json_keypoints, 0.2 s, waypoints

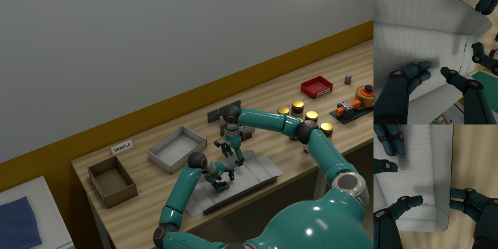R 589 -128 41, -8 2 -100, 99 -7 -8, 45, tips 0 -31 129, 12 31 130, -12 31 129. L 517 -48 25, -4 -58 -82, -5 -81 58, 17, tips 0 18 146, 12 -16 146, -12 -16 146. Camera -514 709 1444, 66 -37 -65, -54 -84 -6
{"right": {"points": [599.2, -130.6, 160.3, 557.0, -125.7, 43.5, 621.6, -130.0, 38.0], "thumb": [0.0, -30.9, 129.4], "index": [11.5, 31.2, 129.6], "middle": [-11.5, 31.2, 129.4]}, "left": {"points": [521.0, 20.9, 122.6, 515.7, -63.5, 35.4, 517.5, -33.1, 13.9], "thumb": [0.0, 18.0, 145.5], "index": [11.5, -16.4, 146.0], "middle": [-11.5, -16.5, 146.1]}}

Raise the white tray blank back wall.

{"right": {"points": [579.1, -127.4, 160.6, 539.8, -123.2, 44.1, 593.2, -126.3, 38.4], "thumb": [0.0, -30.5, 129.4], "index": [11.5, 20.6, 127.1], "middle": [-11.5, 19.7, 127.0]}, "left": {"points": [523.1, 21.8, 105.1, 517.5, -72.5, 24.7, 520.1, -20.9, -11.3], "thumb": [0.0, 18.0, 145.7], "index": [11.5, -41.4, 151.0], "middle": [-11.5, -43.4, 151.1]}}
